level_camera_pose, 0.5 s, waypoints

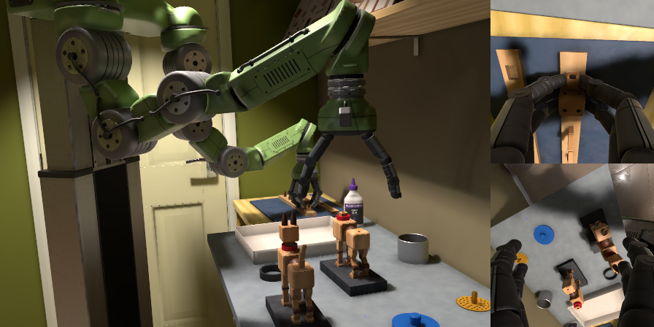R 162 164 732, 0 100 0, -97 0 22, 126, tips 18 -74 147, 18 74 147, -18 74 147, -18 -74 147. L 193 395 1535, 0 100 0, -97 0 -26, 13, tips 18 14 147, 18 -14 147, -18 -23 147, -18 22 146. Base. Camera 436, -1 16 99, 100 5 0
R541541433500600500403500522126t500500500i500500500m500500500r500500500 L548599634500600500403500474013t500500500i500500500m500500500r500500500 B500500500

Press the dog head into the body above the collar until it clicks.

L548595634500600500403500474000t500468481i500541472m500544475r500456474
